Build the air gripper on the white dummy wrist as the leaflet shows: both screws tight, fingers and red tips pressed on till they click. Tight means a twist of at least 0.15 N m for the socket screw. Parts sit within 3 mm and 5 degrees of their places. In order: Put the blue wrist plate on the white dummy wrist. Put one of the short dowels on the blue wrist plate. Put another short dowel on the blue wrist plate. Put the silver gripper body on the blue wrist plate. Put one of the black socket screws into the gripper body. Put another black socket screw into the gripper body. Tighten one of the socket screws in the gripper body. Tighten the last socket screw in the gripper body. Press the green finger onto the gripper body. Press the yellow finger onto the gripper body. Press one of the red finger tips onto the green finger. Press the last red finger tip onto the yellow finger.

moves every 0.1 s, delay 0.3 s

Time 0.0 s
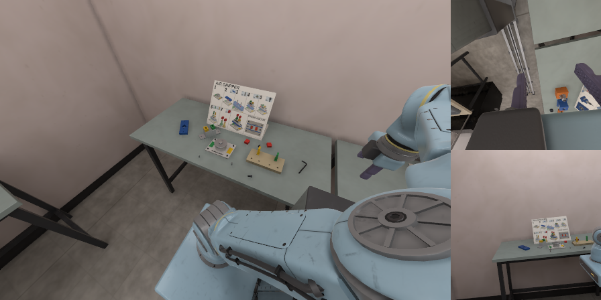C547 R595587307501600500545500589072e536533250

hold
R492503507500501500500
R479508518501502500500
R466512529501503500500
R459515535502504500500
R456516538502505500500
R455516538503506501500
R455517539503506501500
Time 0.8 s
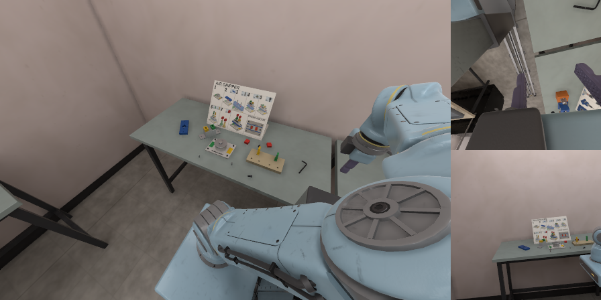C547 R582592318501600502549498587072e533531253

R455517539503507501500
R455516539503507501500
R455516539504507501500
R455517540504508501500
R455517540504508501500
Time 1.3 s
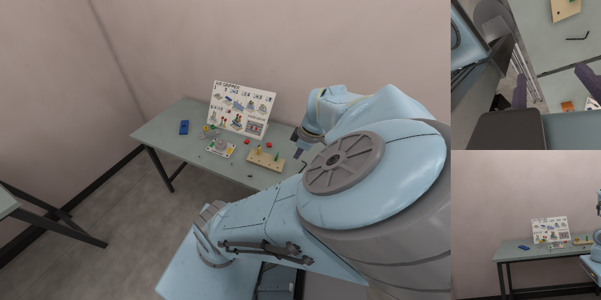C547 R558601339500600506559495581072e529526263

R460515535504508502500
R466512529503507502500e480492532
R471510526503506501500e477493530
R472510526503505500500e487497525
R474510524503505501500e505502520
